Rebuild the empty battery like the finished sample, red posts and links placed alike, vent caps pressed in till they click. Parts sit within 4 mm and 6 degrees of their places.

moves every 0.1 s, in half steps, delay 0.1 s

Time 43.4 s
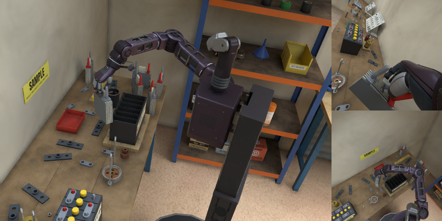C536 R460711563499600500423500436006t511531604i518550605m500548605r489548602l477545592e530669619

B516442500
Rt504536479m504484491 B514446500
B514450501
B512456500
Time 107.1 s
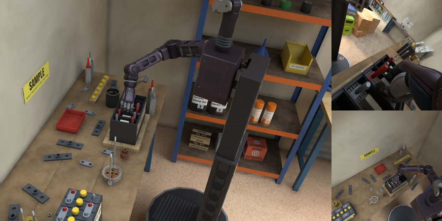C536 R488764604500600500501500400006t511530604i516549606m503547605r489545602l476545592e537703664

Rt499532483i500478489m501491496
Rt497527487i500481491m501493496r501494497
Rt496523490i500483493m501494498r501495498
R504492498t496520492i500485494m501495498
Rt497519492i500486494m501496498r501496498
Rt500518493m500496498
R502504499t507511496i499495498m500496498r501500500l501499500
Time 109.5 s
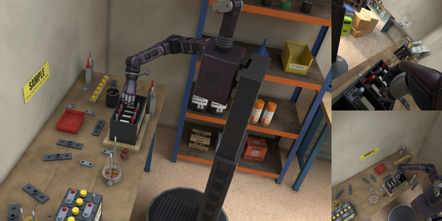C536 R489752606499600501496501400017t512525604i518554605m503554605r489554602l476555592e539697669

R531486561499542498500e565480558
R533492562499542498500e567480553
R531496561500542500500e569480549
R531498561500542500500
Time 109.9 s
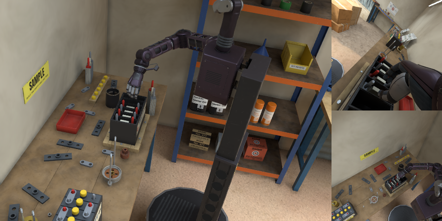C536 R495749617500600500468500405028t512519604i518560605m503560605r490560602l477562592e551693680

R532500563500544500500
R533502562500542500500
R531502561500542500500
R532504563500542500500
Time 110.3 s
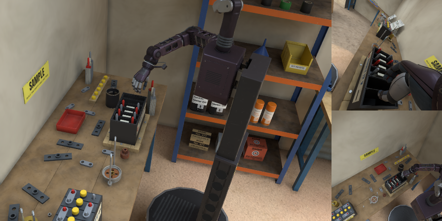C536 R501749630500600500442500419028t512519604i518560605m503560605r490560602l477562592e565691688

R532504563500542500500
R531506561500542500500
R531508561500542500500
R532508563501544497500
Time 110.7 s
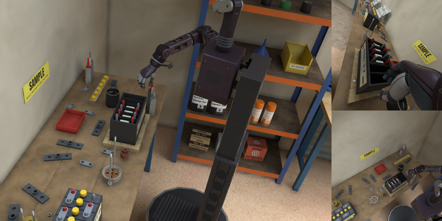C536 R507750642500600500421500438028t512519604i518560605m503560605r490560602l477562592e579689692

R532508563502542499500
R529510562500542500500
R529514557500540500500
R525516553500538500500
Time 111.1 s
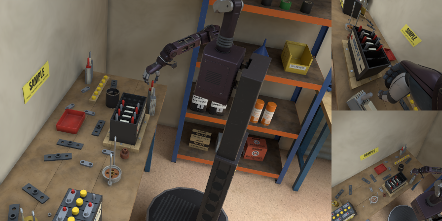C536 R513751655500600500407500463028t512519604i518560605m503560605r490560602l477562592e591688693

R518516538502528499500
R508516518
R502512504
R498508496500500500500
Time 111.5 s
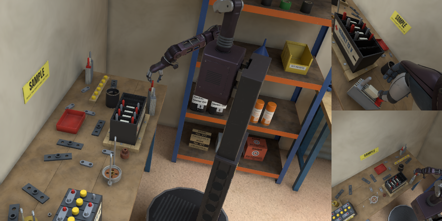C536 R517755663500600500402500482028t512519604i518560605m503560605r490560602l477562592e597687693

hold
R501500497
hold
hold
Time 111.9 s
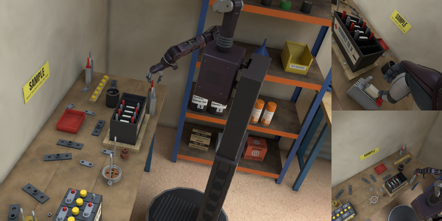C536 R517756663500600500402500482028t512519604i518560605m503560605r490560602l477562592e596688693

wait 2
R499500498
R497500499
hold
R496500497
hold
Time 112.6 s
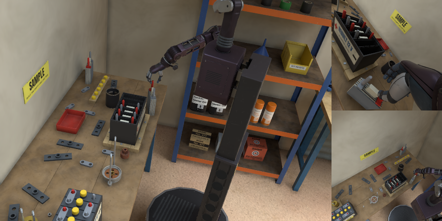C536 R516756663500600500402500482028t512519604i518560605m503560605r490560602l477562592e596688693

hold
hold
R501518497500502500500
R500536496
R500552496500502500500
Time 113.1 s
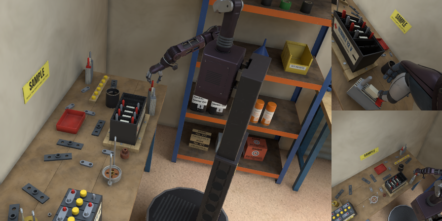C536 R516757663500600500402500482028t512519604i518560605m503560605r490560602l477562592e596688693

R498552496501502502500
R499550498
R499546498e487518495
R501536497
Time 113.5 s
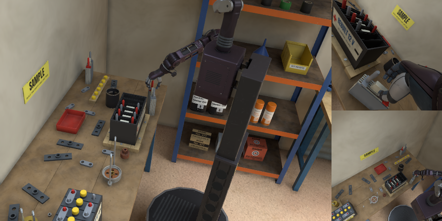C536 R516767663500600500401500484028t512519604i518560605m503560605r490560602l477562592e594694691

R501526497
R501516497
R499506498
hold
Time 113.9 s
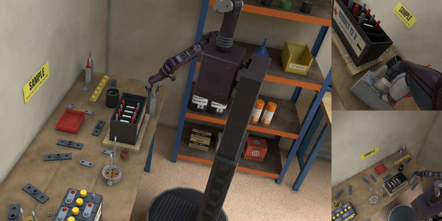C536 R516773663500600500401500484028t512519604i518560605m503560605r490560602l477562592e592696691

hold
Rt501504500i500495500m500495500r500495500l500496500
hold
Ri500495500m500495500r500495500
Rt500503501i500495500m500495500r500495500l500495500
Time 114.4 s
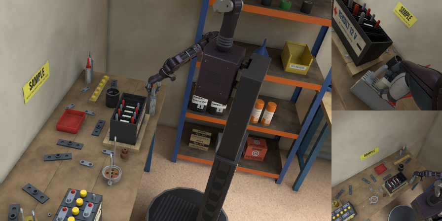C536 R516773663500600500401500484021t513522604i518556605m503556605r490556602l477558592e592696691

Rt500503501i500495500m500495500r500495500l500495500
Rt500503500i500495500m500495500r500495500l500494500
Rt500505500i500494500m500495500r500494500l500494500
Rt500506500i500494500m500495500r500495500l500494500
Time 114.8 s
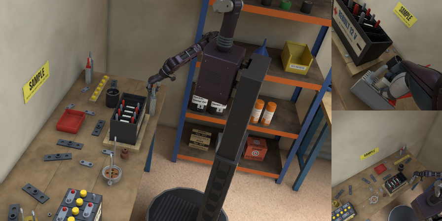C536 R516773663500600500401500484013t513525605i518550606m503550605r490550602l477553592e592696691

Ri499499500m500499500r500494500l500494500
Rt500508497i499495498m501498498r500498499l500494499
Rt502523489i499488494m501494496r501495498
Rt505535480i499480490m501489495r501493497
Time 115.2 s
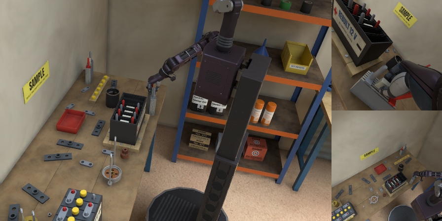C536 R516773663500600500401500484009t513528605i518548606m503549605r489548603l477545592e592696691

R501498497t505537478i499479489m500489495r501493497
R501494497
R501488497i499478490m501489495r501492497
R499478498500498500500
R498460496500494500500i499478489
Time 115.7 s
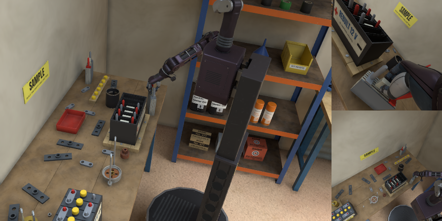C536 R516773663500600500401500483006t513529604i517548605m503548605r489548603l477544591e592696691

R497440495500488500500
R496420491500484500500i498476487
R495398489501478502500
R493386486501474502500
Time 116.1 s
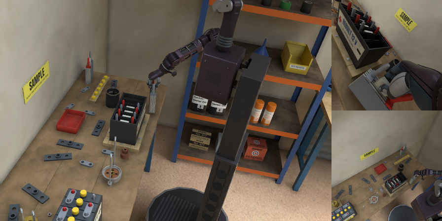C536 R516764662500600500403500477006t515530604i518548606m505547605r490545602l477544591e593691692

R492380482500472500500
R488380475500470500500
R483378468500468500500
R479380461500468500500
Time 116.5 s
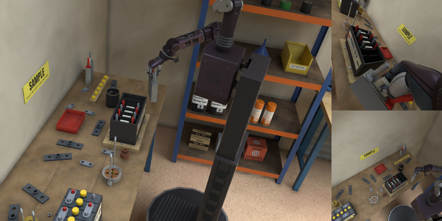C536 R514743660500600500408500460006t515529604i518548606m505547605r490544602l477544591e595682694

R476382454500468500500e461472503
R472386449500470500500t501535479e447470500
R467390445500472500500e437470498
R466394441500478500500e429464496
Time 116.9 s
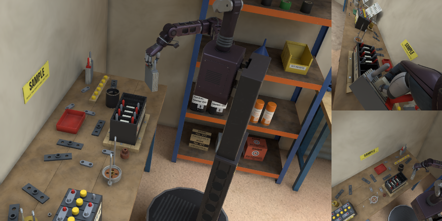C536 R510722652499600500419500441006t515529604i518548606m505547605r490544602l477544591e588677694

R466396437500482500500e430464491
R466398437500488500500e427458486
R466400437500492500500e427456481
R468410442500496500500e435458480
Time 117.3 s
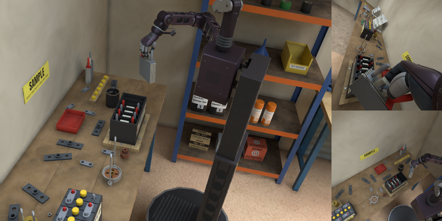C536 R503703641500600500427500431006t515529604i518548606m505547605r490544602l477544591e574670693

R474422450e446462479
R482438462t500535479r501497499e461472483
R489452472e474478488
R494468483e485484492
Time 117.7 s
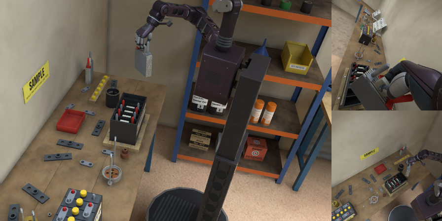C536 R497689632500600500429500430006t515529604i518548606m505547605r490544602l477544591e563663689

R498482490e494490496
Re500496500
hold
hold
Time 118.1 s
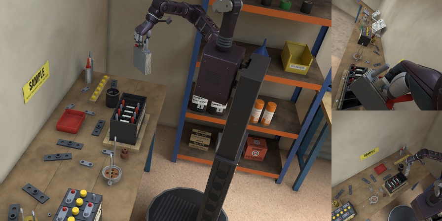C536 R496686630500600500429500430006t515529604i518548606m505547605r490545602l477544591e560661687

hold
hold
R504490494
Rt499535480i498477488r500495498
hold
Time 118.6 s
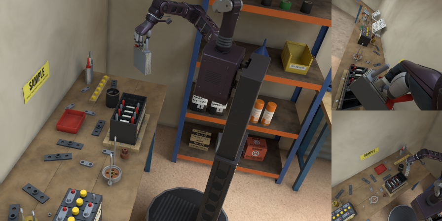C536 R496686630500600500429500430006t515529604i518548606m505547605r490545602l477544591e561661687

R505492496
hold
hold
hold
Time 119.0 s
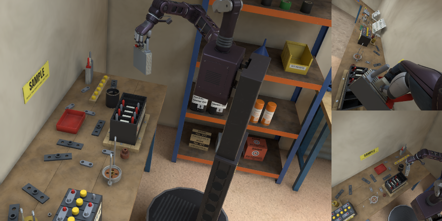C536 R496686630500600500429500430006t514529604i518548606m505547605r490545602l477544591e561661687

B500496505
B500488515
B499479526
B499470537
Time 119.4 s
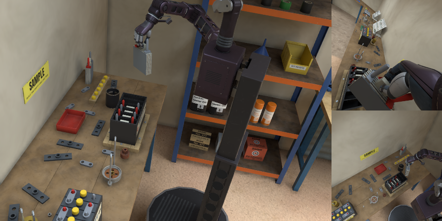C536 R496686629500600500430500429006t514529604i518548606m505547605r490545602l477544591e560661689

B499462546
B500455555
B500449563
Ri497478488r501494497 B501444570
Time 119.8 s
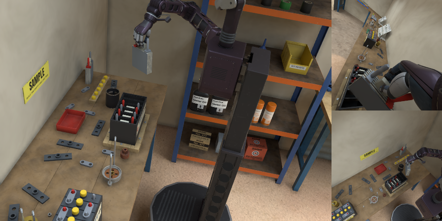C536 R496686631500600500439500421006t514529604i519548606m505547605r490545603l477544591e551661697

B501441574
B501438577
B501436580
B501436580
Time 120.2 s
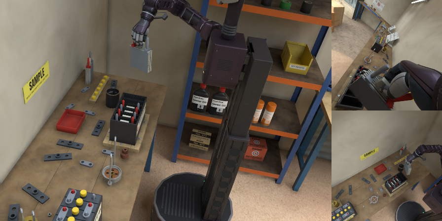C536 R494686632500600500457500410006t514529604i519548606m505547605r490545602l477544591e535661709

B501438577
Rt500536479i497479489 B501439575
B501444570
B501449563
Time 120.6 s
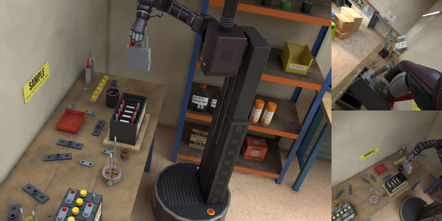C536 R492686634500600500478500402006t514529604i519548606m505547605r490545602l477544591e514661717

R504492494 B500455556
B500462548
B499470537
B499478527
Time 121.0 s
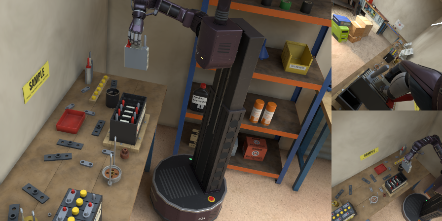C536 R489686634500600500494500400006t513529604i518548606m505547605r490545602l477544591e498661719

B499488515
hold
hold
hold
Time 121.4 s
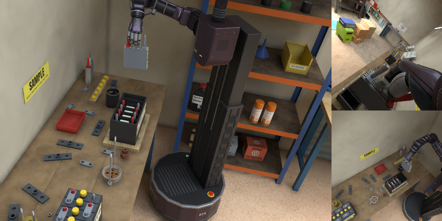C536 R489686634500600500500500400006t513529604i518548606m505547605r490545602l477544591e493661720

hold
hold
hold
hold
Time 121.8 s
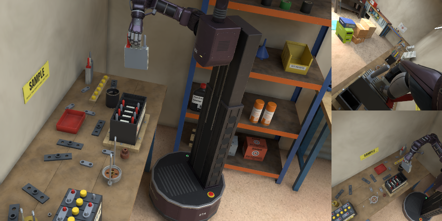C536 R489686634500600500499500400006t513529604i518548606m505547605r490545602l477544591e494661720

hold
hold
hold
hold
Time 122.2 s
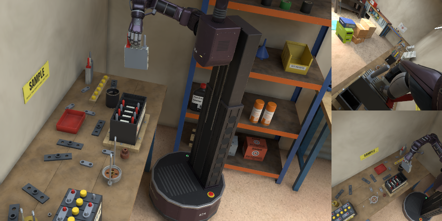C536 R489686634500600500499500400006t513529604i518548606m505547605r490545602l477544591e494661720

R504494500
R505502497e500508500
R505516497e500522500
R505532497e500536500
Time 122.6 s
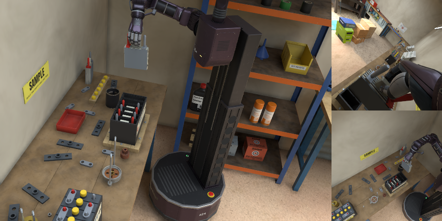C536 R489686634500600500499500400006t513529604i518548606m505547605r490545602l477544591e494662720

R504544500e501544502
R504546500e501548502
R504544500e501548502
R504540498e500546500
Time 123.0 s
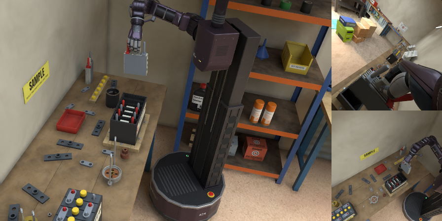C536 R489696634500600500500500400006t513529604i518548606m505547605r490545602l477544591e494670721

R504536498e500544500
R504534498e500542500
R504534500e500540500
R506532499e500536500
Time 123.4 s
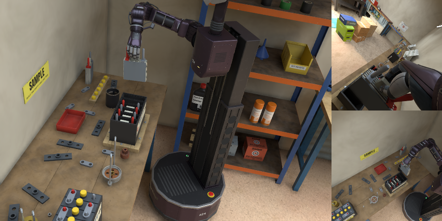C536 R489705634500600500499500400006t513529604i518548606m505547605r490545602l477544591e494680721

R506526499e502530499
R504532498e502538499
R504536498e500544500
R504534498e500540500
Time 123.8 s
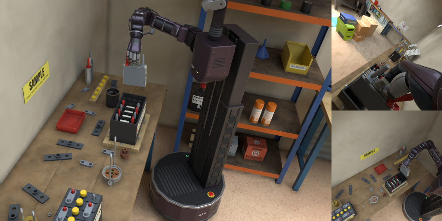C536 R489712634500600500499500400006t513529604i518548606m505547605r490545602l477544591e494687721

R504518498e501530497
hold
hold
R506490499
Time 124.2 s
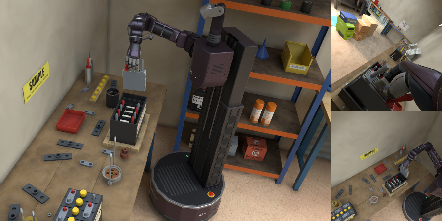C536 R489718634500600500499500400006t513529604i518548606m505547605r490545602l477544591e494694720

hold
hold
R504494498
R504498498
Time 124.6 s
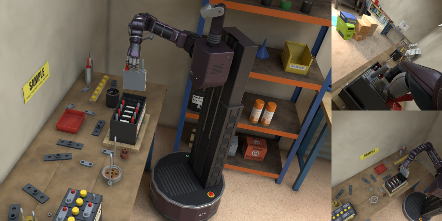C536 R489718634500600500499500400006t513529604i518548606m505547605r490545602l477544591e494694720

R504504498
R502512499
R502518499
R502520499
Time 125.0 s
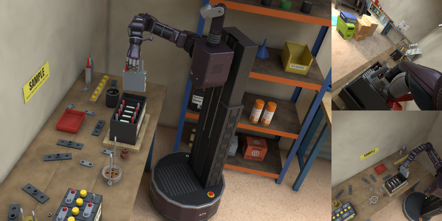C536 R489720634500600500500500400006t513529604i518548606m505547605r490545602l477544591e494695721

R502520499500502500500
R502516499
R504510500m499490495r501493496
R504502500
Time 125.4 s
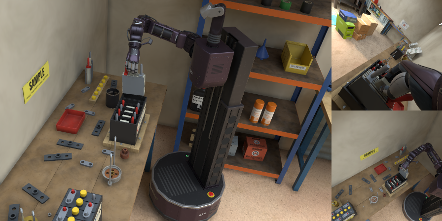C536 R489726634500600499499500400006t513529604i518548606m505547605r490545602l477544591e494698721

R504498500
R504496498m500493496r501494497
hold
hold
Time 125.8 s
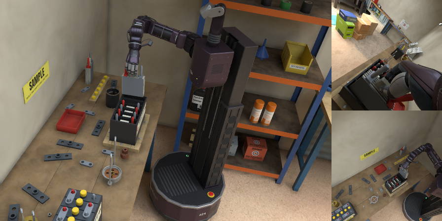C536 R489727634500600499499499400006t513529604i518548606m502547605r490545602l477544591e494699722

Rm501494497r501494497
hold
R509492496
R516494492503500501500
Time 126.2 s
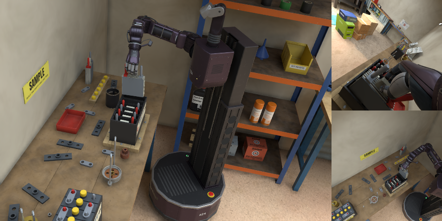C536 R489727634500600499499499400006t513529604i518548606m502547605r490545602l477544591e494699722

R522500490
R519506493
R512512497
R504514500
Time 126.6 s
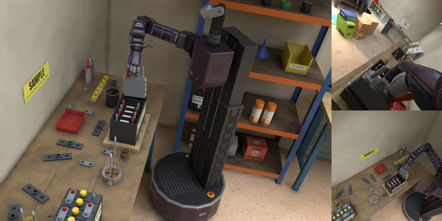C536 R491729633500600501499501400006t513529604i518548606m502547605r490545602l477544591e493699720

R502512499
R500504500
R497498499
R496494500
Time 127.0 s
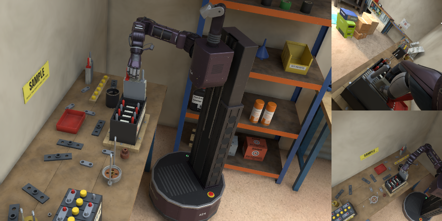C536 R491732633500600501499501400006t513529604i518548606m502547605r490545602l477544591e493700721

hold
R500494500t501535480m501493497r501495497
R502500499
R504510500
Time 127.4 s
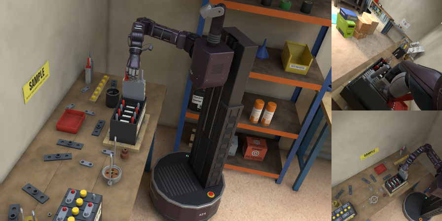C536 R490733633500600501499501400006t513529604i518548606m503547605r490546602l477544591e493701721

R506512499m501492496r500496498
hold
hold
hold
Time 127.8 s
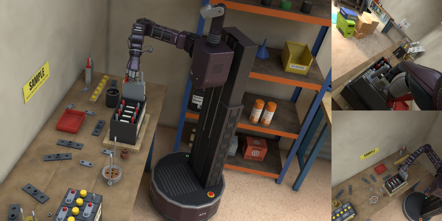C536 R490736633500600501499501400006t513529604i518548606m503547605r490546602l477544591e493702721

hold
hold
R502490499
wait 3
R509500500500498500500
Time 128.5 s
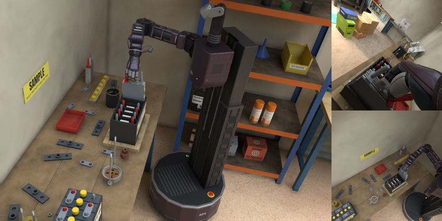C536 R490736633500600501499501400006t513529604i518548606m503547605r490546602l477544591e493702721

R513512500
R514528502
R513542500
R512562501e503526507
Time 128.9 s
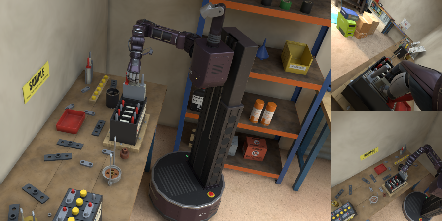C536 R491740633500600500499500400006t513529604i518548606m503547605r490546601l477544591e493704722

R511576499i498477488r500497499e503530507
R509580500
R506574499
R504556500
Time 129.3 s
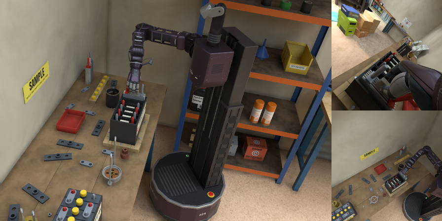C536 R492756633500600500499500400006t513529604i518548606m503547605r490546601l477544591e494710723

R504538500
R506516499
hold
hold
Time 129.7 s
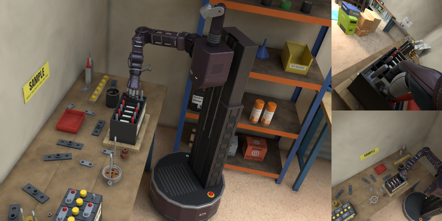C536 R492764633500600500499500400006t513529604i518548606m503547605r490546601l477544591e495716723

hold
R504492498t501532483i498479490
Rt499527487i498482492m500495497r500498500
Rt498523490i499485493m500496498r500499500
Rt497520492i497487495
Rt498519493i494490496m501498499
